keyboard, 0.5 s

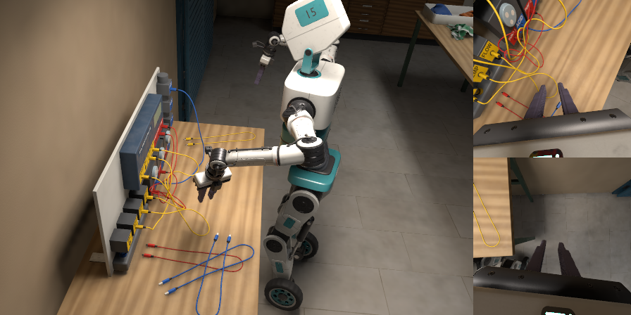R 179 1083 2198, -24 97 6, 26 0 97, 32. L -55 1109 1242, -18 93 31, 87 0 50, 32. Base. Camera 1274, 3 59 80, 100 -6 0

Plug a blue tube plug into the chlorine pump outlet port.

L> d67 f68 s81 i13 e29 j3
